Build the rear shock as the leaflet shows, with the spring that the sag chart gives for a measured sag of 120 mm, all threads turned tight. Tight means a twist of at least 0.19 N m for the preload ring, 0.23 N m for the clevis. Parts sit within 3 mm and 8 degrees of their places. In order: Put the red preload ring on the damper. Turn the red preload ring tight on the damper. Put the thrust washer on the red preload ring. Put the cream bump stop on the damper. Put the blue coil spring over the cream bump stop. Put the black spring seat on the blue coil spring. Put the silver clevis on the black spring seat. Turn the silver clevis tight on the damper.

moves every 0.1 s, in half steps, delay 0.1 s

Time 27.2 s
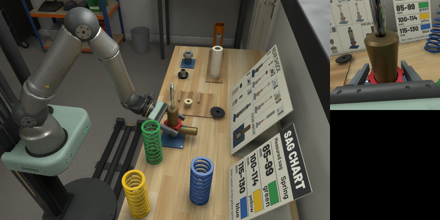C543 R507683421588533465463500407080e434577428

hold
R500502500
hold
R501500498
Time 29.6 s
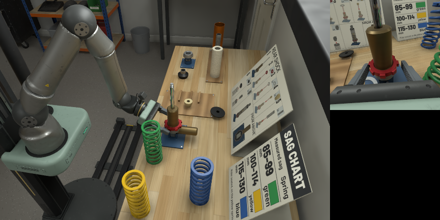C543 R502683422588533466464500407081e433576429

R554500484
R517500506
R468500525
R437500527
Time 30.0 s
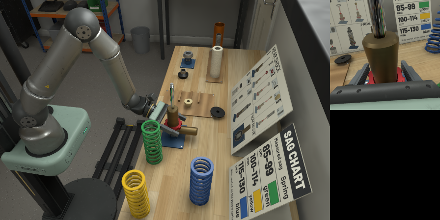C543 R510683420588533465463500407079e435578427

R447500510
R484500488
R531502472
R562500470
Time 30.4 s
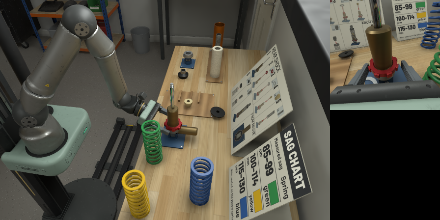C543 R502683422588533466464500407081e433576429

R553500483
R515500507
R466500526
R431500533
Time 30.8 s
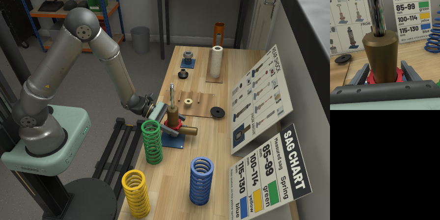C543 R509683420588533465463500407079e435578427

R446498524
hold
R500502500
hold
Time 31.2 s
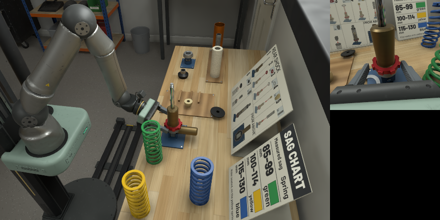C543 R500683424588533465463500407079e433576431

hold
hold
R505498496500512500506
R507496492500526500500
R510496492500534500500
